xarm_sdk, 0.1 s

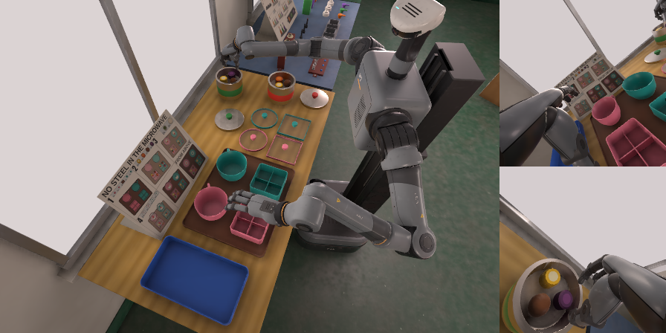R 665 -432 156, -7 -16 -98, 92 -39 0, 31, tips 17 12 124, 26 75 125, 6 44 74, -13 40 67. L 472 420 239, 25 -9 -96, -91 32 -27, 96, tips 17 37 107, 32 -130 106, 6 -131 108, -21 -131 103. Base. Camera 449 772 1026, 6 -55 -83, -100 -9 -1
right.set_servo_cartesian([664.9, -432.4, 156.1, -179.9, 10.4, 66.9])
right.set_gripper_position(278)
right.move_thumb(16.7, 11.7, 123.8)
right.move_index(26.1, 75.3, 125.1)
right.move_middle(5.6, 43.9, 74.2)
right.move_ring(-13.1, 40.0, 66.9)
left.set_servo_cartesian([472.5, 419.8, 239.5, -164.5, -0.2, -109.5])
left.set_gripper_position(850)
left.move_thumb(17.2, 36.8, 106.6)
left.move_index(31.8, -129.8, 106.1)
left.move_middle(5.6, -131.0, 107.7)
left.move_ring(-20.5, -130.7, 103.4)
base.move(0.0, 0.0, 0.0)

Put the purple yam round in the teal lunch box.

right.set_servo_cartesian([664.2, -433.5, 155.9, -179.9, 10.4, 66.9])
right.set_gripper_position(255)
right.move_thumb(16.7, 15.2, 123.7)
right.move_index(26.4, 77.0, 125.2)
right.move_middle(5.6, 43.9, 74.3)
right.move_ring(-13.1, 40.0, 67.4)
left.move_thumb(17.4, 36.9, 106.6)
left.move_middle(5.6, -131.0, 107.6)
left.move_ring(-20.5, -130.2, 103.9)
